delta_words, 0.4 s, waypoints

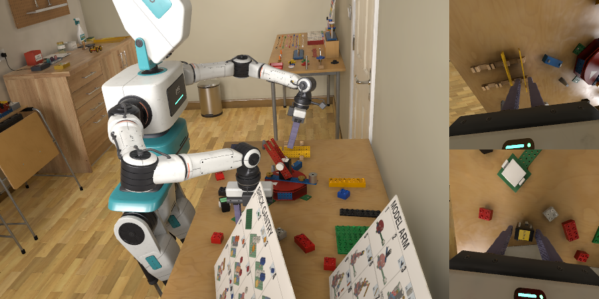R 8 754 1014, 0 100 1, 98 0 -17, 63. L 202 742 1581, -28 96 -4, -18 -10 -98, 21. Base. Camera 1607, -4 42 91, 99 10 0

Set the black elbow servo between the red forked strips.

R right 0 close 12 L right 0 B500500500
